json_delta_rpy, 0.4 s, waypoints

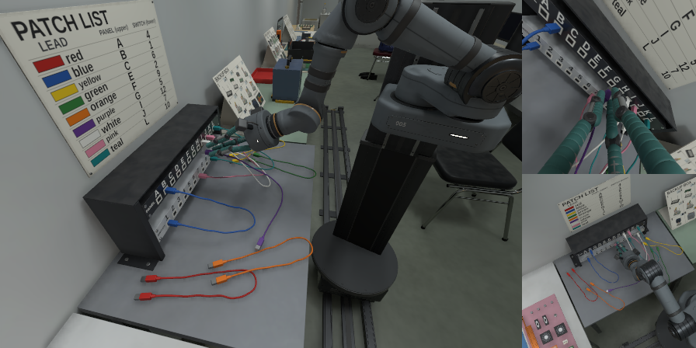R 413 -482 190, 29 -84 -45, 15 -43 89, 16. Base. Camera 843 -49 576, -66 -41 -63, -52 86 -1

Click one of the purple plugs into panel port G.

{"arm": {"position": {"x": 6.9, "y": -19.2, "z": -10.0}, "rotation": {"roll": 0.0, "pitch": 0.0, "yaw": 0.3}, "grip": 0.00}}
